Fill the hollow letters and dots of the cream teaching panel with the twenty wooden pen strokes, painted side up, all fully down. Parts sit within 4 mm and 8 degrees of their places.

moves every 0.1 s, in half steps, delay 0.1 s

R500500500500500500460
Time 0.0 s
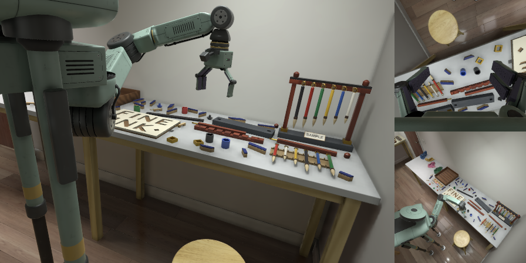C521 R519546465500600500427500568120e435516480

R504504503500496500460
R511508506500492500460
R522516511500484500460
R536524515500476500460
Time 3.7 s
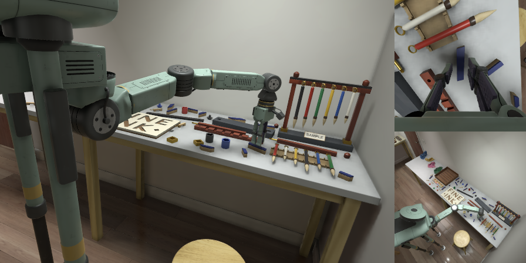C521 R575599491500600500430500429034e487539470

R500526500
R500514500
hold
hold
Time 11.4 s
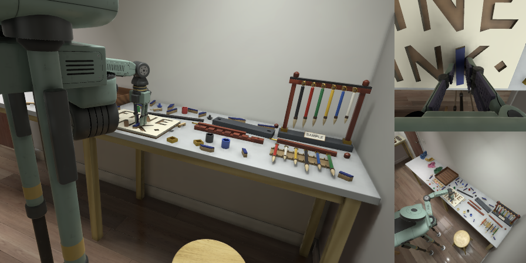C521 R438600531500600500593500462023e377532464

R500444500
R500454500
R500472500
R500484500
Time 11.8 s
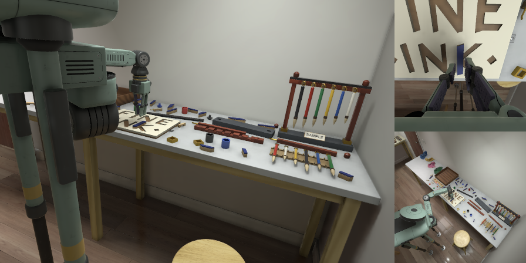C521 R438588531500600500593500462020e378526463

hold
hold
hold
hold
B501503501
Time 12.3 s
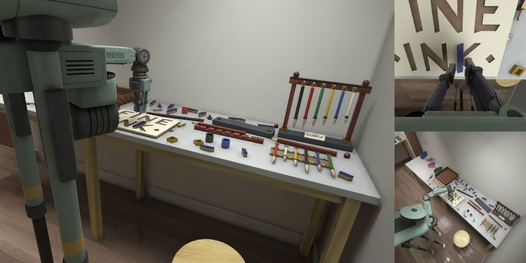C521 R438586531500600500593500462020e379525463

B502506501
B503510502
B504513502
B505516503
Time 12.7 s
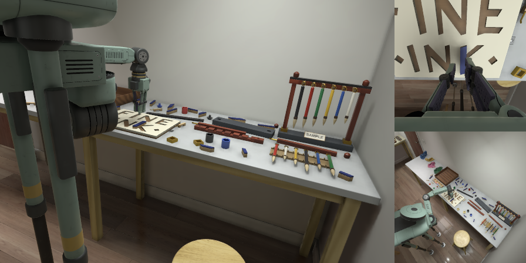C521 R435586534500600500593500463020e377525465

B506519504
B507522505
B508525505
B508528505
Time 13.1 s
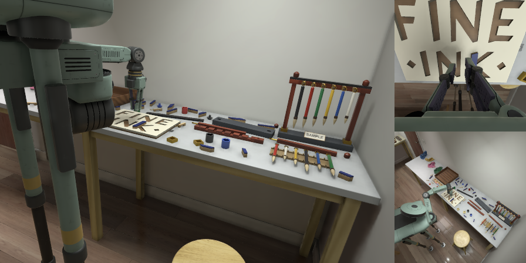C521 R429586542500600500593500464020e372525471

B509530506
B510533507
B511536507
B511537507
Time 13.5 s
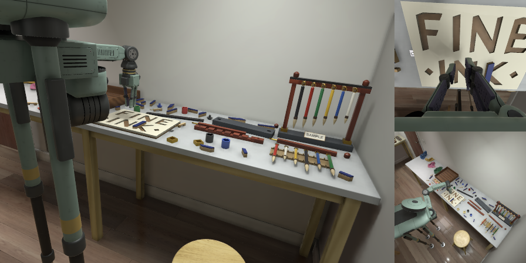C521 R419586554500600500594500466020e363525482

B512539508
B513540508
B513542508
B513543508
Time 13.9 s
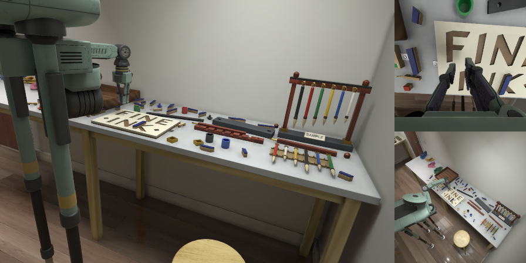C521 R405586570500600500595500468020e352525496

B513545509
B514546509
B514547509
B515547509
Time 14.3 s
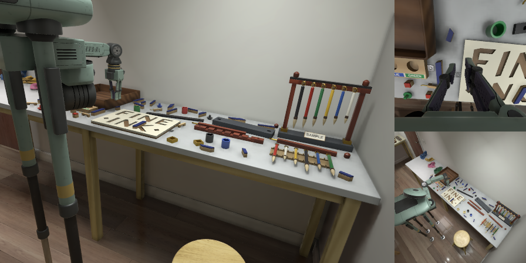C521 R390586587500600500595500470020e338525512

B515547510
B515547510
B514547510
B513546509
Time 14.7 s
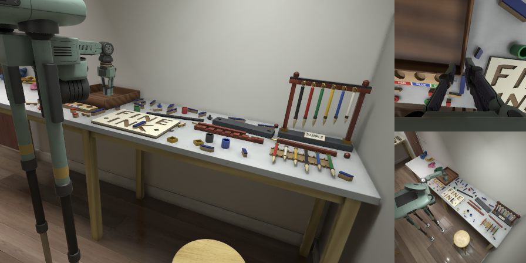C521 R373586605500600500596500473020e323525528

B513545508
B514544508
B514543509
B513542509
